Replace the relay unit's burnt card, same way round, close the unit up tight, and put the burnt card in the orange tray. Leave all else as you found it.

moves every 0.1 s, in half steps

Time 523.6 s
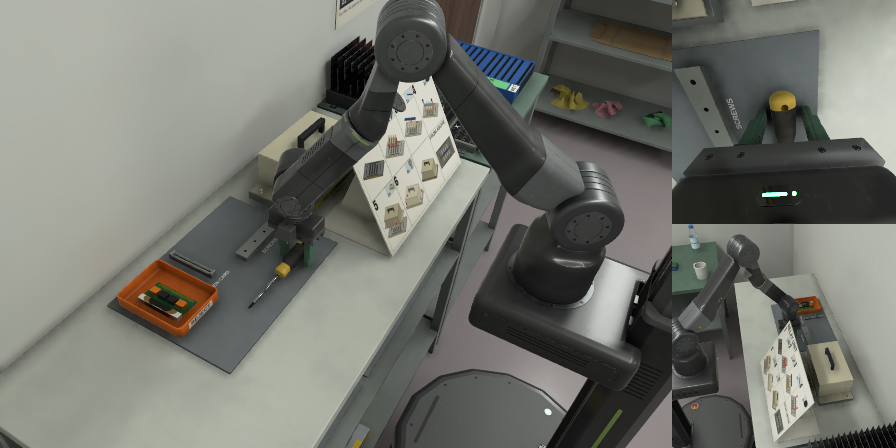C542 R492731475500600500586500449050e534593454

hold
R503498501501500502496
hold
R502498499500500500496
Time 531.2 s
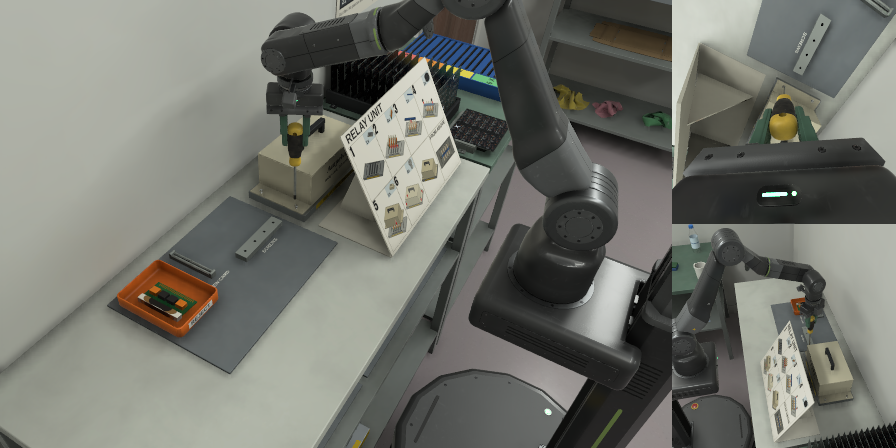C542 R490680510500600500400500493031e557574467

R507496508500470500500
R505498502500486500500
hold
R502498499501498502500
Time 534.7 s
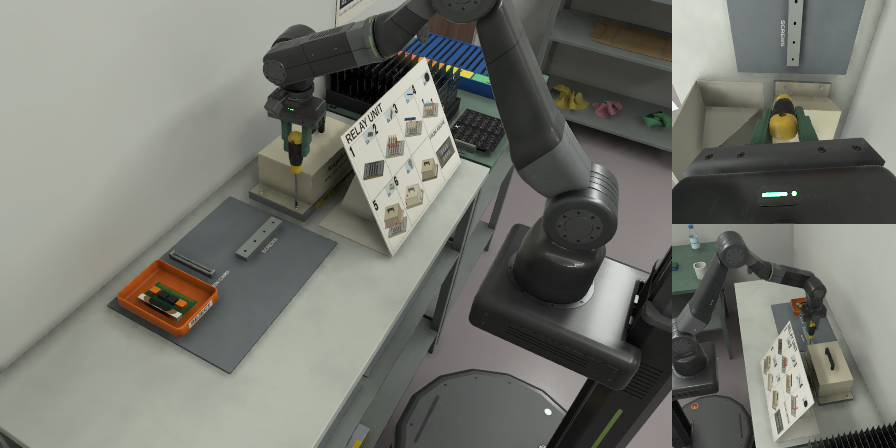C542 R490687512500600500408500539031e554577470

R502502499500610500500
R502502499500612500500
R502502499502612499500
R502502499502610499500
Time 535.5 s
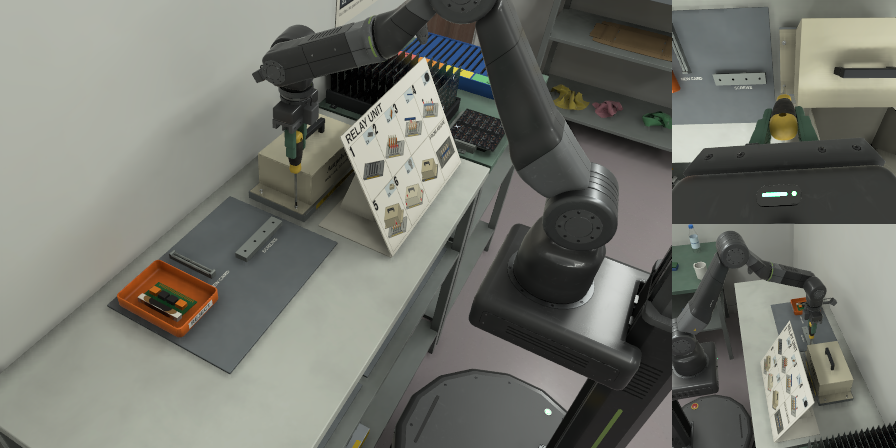C542 R490687512500600500553500585031e554577470

R502502499500610500500
R502502499500610500500
R503502501500612500500
R503502501500612500500
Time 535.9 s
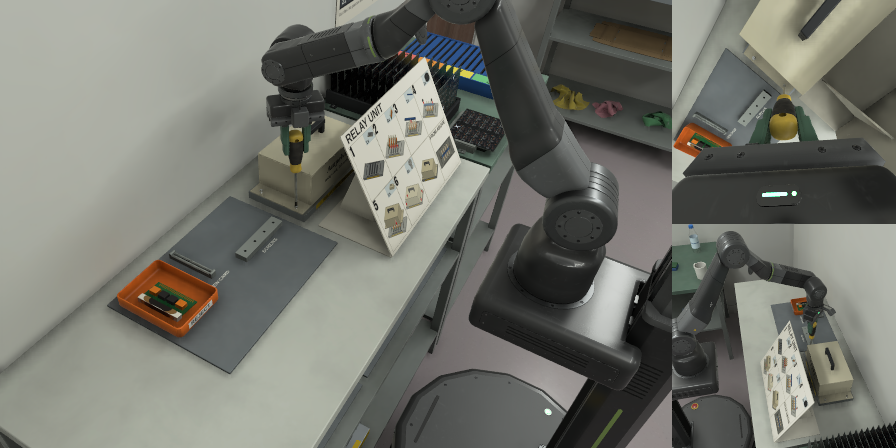C542 R490687512500600500598500520031e554577470

R504502499500610500500
R504502499502610499500
R504502499500610500500
R504502500500610500500
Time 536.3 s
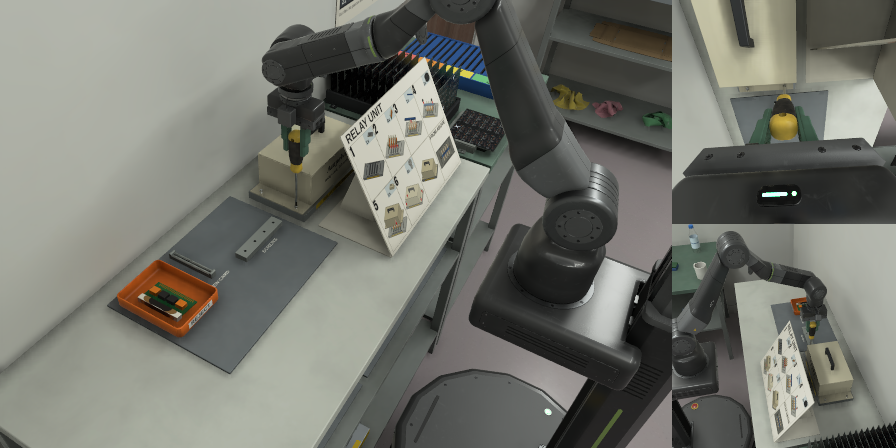C542 R490687512500600500582500443031e554577470

R504502499500610500500
R504502499500610500500
R504502499502612499500
R504502499500604500500
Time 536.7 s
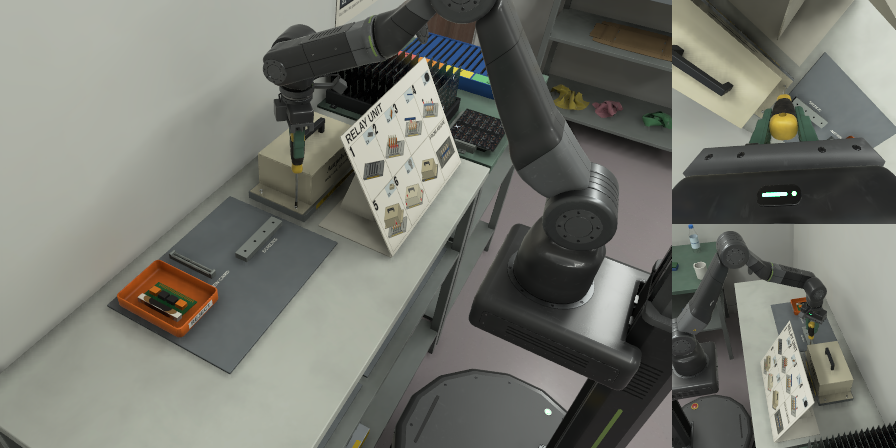C542 R490687512500600500515500401031e554577470

R502502499500566500500
R502502499
hold
hold
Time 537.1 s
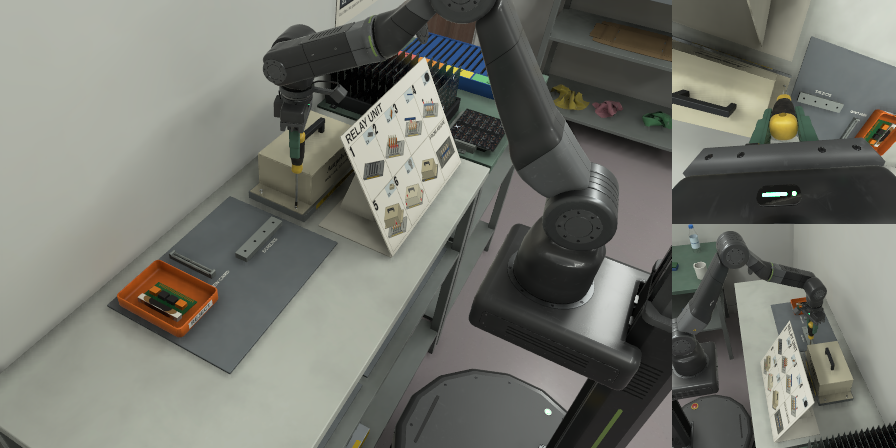C542 R490687512500600500486500401031e554577470

R502496499500494500500
R502492499500480500500
R502490499500446500500
R502494499501414502500
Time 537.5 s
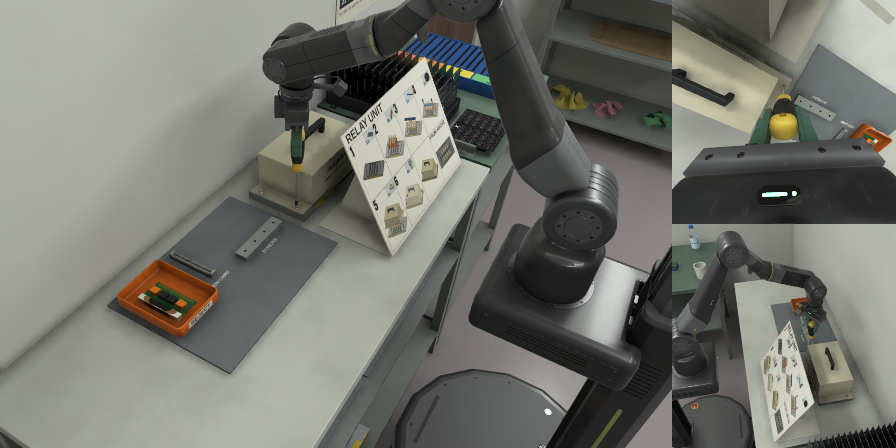C542 R490686512500600500514500401031e555577470

R502496499500398500500
R502498499500394500500
R499498498498394501500
R501498497498396501500
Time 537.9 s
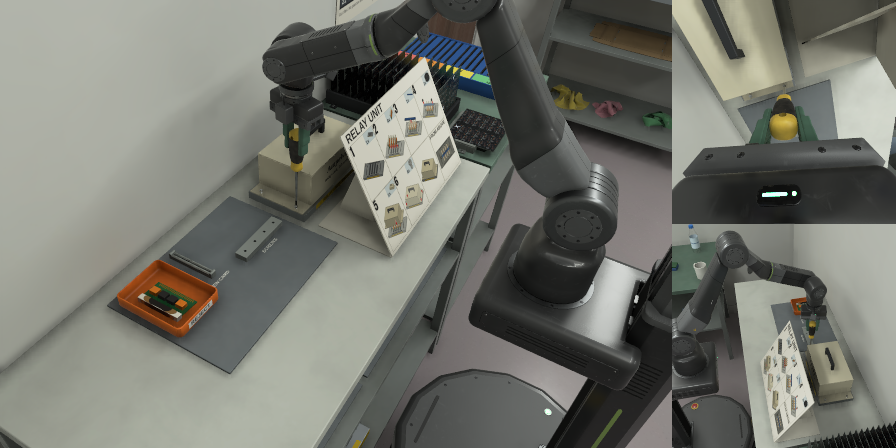C542 R490686512500600500580500440031e555577470

R502498499500396500500
R502498499500394500500
R501498497500394500500
R501498497500396500500
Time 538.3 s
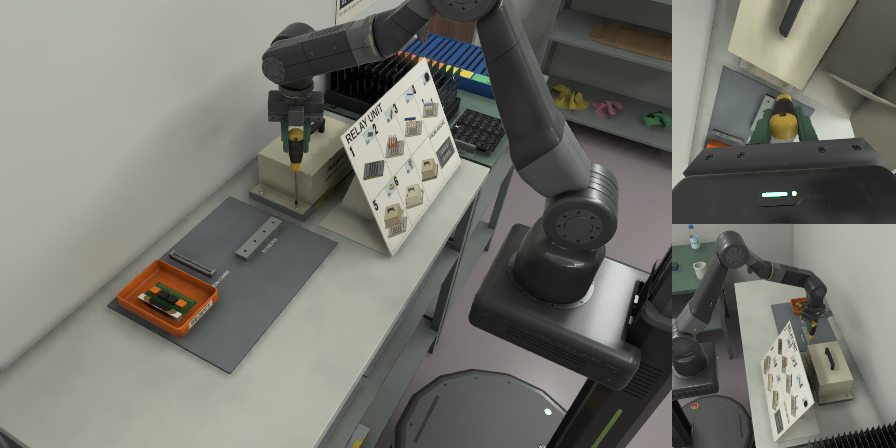C542 R490686512500600500599500514031e555577470

R502498499500396500500
R502498499498394501500
R502498499498394501500
R502498499500394500500
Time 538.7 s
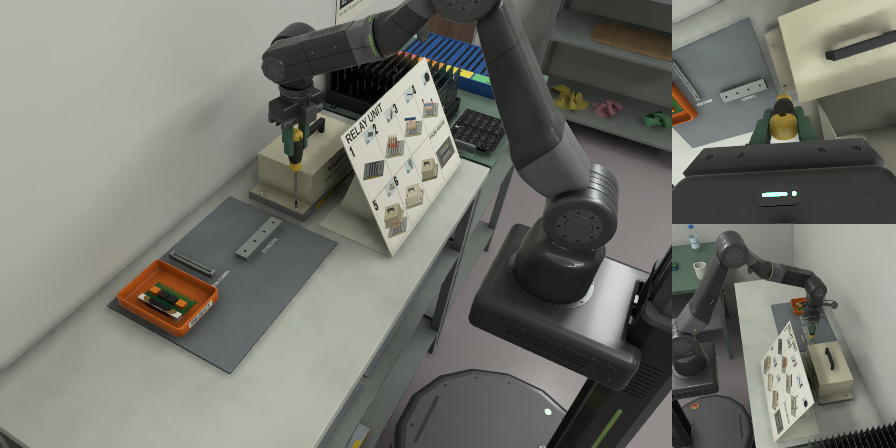C542 R490686512500600500560500580031e555577470

R504498499500394500500
R503498497500396500500
R504498499500396500500
R502498499500394500500
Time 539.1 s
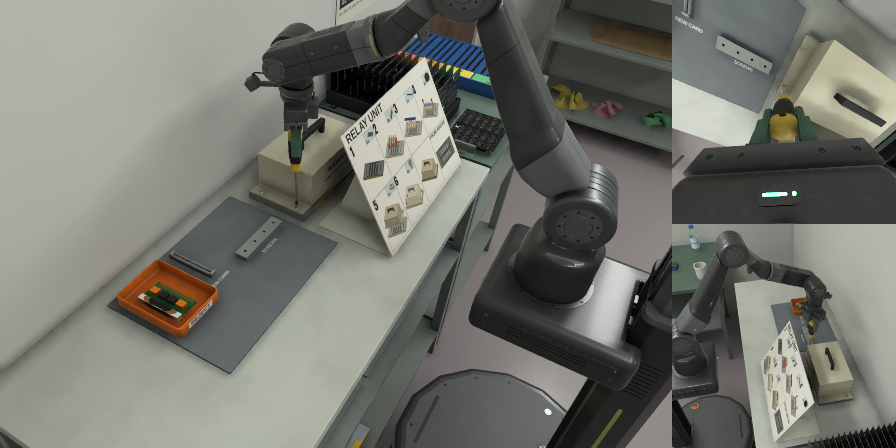C542 R490686512500600500486500599031e555577469

R502498499500394500500
R504498499500394500500
R504498499500396500500
R503498501498396501500
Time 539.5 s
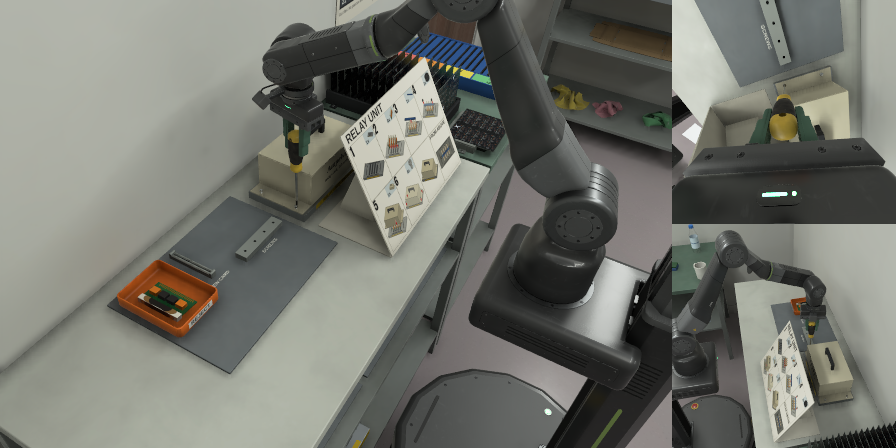C542 R490686512501600500421500561031e555577469

R503498501498394501500
R503500501501402502500
R504502499501438502500
R504504499
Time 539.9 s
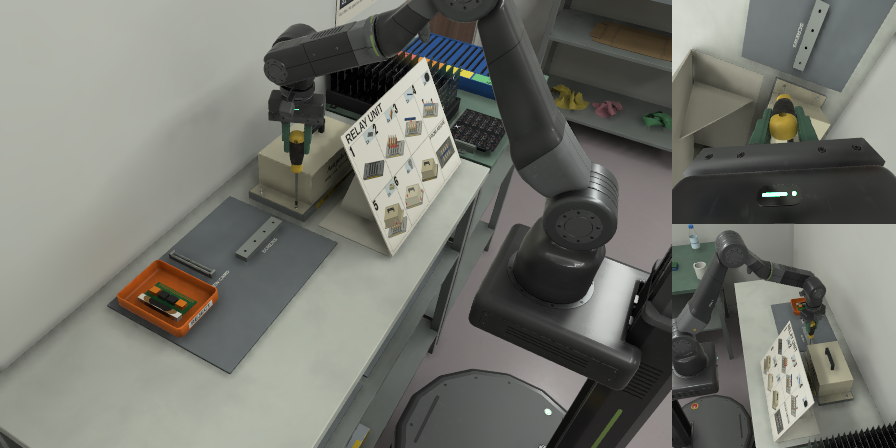C542 R491686512500600500400500508031e555576469

R502504499500496500500
R502504499
R502502499
R502502499
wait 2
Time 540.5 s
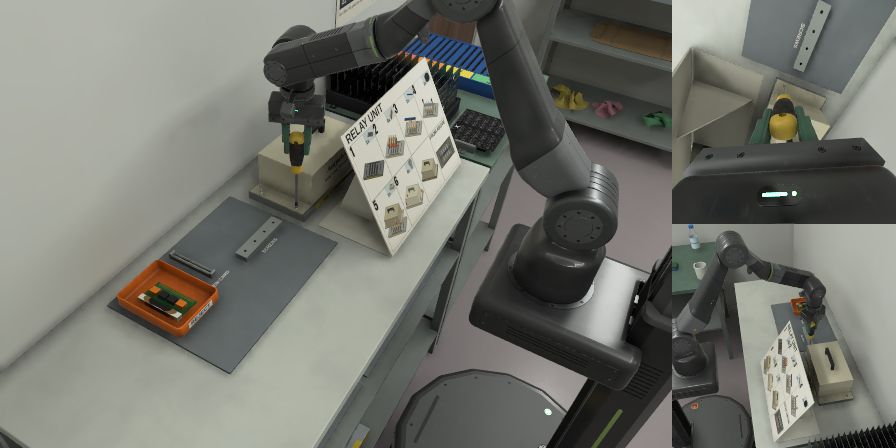C542 R491687512500600500400500507031e555577469

R502502499500544500500
R502502499500590500500
R502502499500608500500
R502502499500608500500
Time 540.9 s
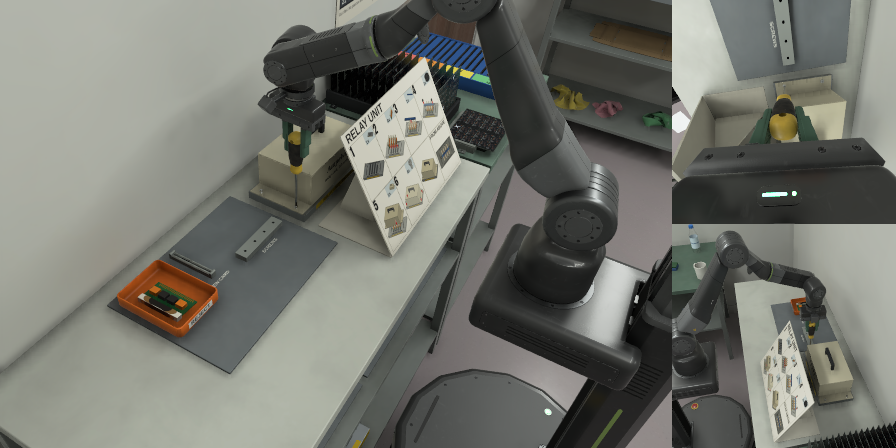C542 R490687512500600500423500563031e555577470

R500502500502608499500
R500502500502608499500
R500502500500608500500
R502502499500608500500
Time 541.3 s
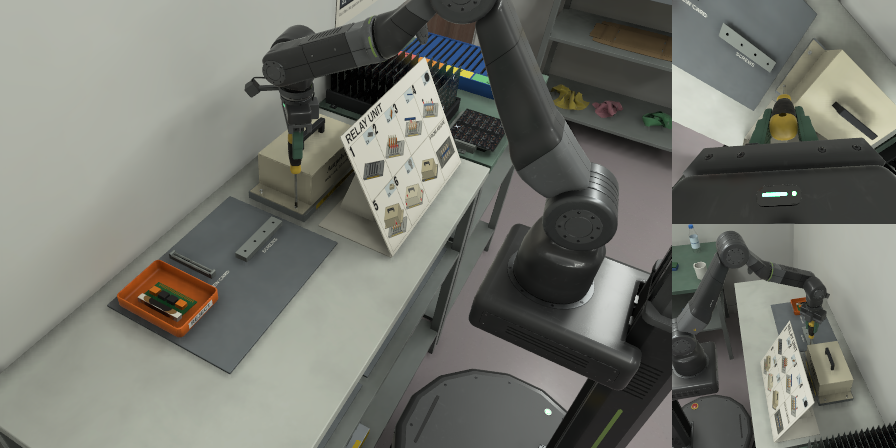C542 R490687512500600500491500600031e554577470

R502502499500610500500
R502502499502610499500
R500502500500608500500
R501502502500608500500
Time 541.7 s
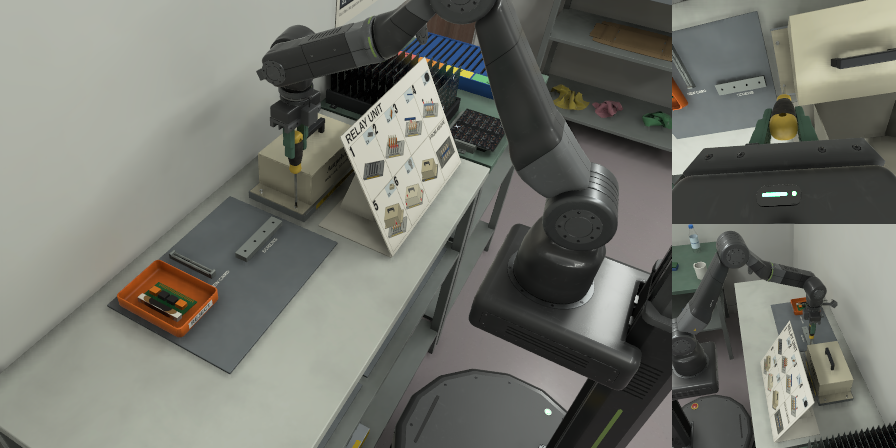C542 R490687512500600500565500576031e554577470

R503502501500608500500
R503502501500608500500
R503502501502610499500
R502502499502610499500
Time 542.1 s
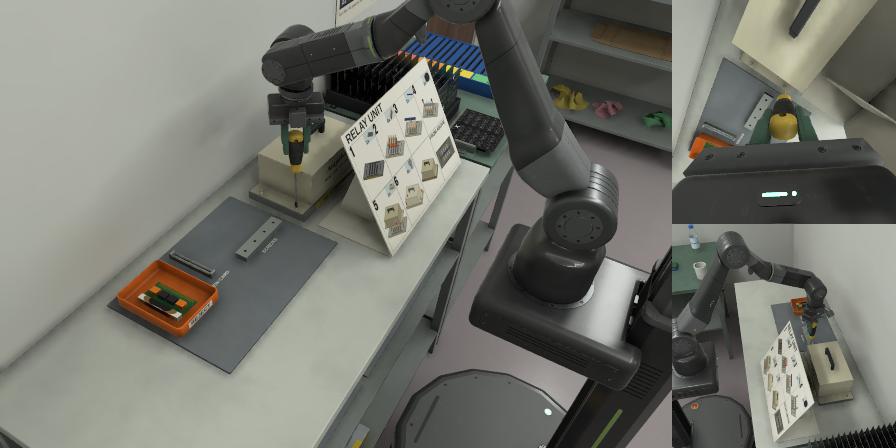C542 R490687512500600500599500516031e554577470

R503502501502608499500
R504502500500608500500
R504502500500608500500
R504502499502608499500
